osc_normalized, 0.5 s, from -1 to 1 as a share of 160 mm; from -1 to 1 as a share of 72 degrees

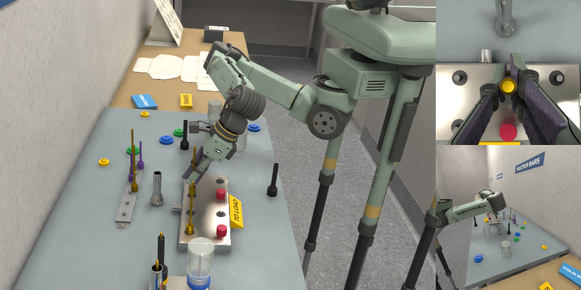R 657 129 82, 46 -12 -88, -24 -97 0, 4. Base. Camera 883 1099 715, -25 -85 -47, -97 24 7

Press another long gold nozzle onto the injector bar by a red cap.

[0.009, -0.005, -0.120, 0.003, 0.019, -0.002, 1.00, 0.000, 0.000, 0.000]
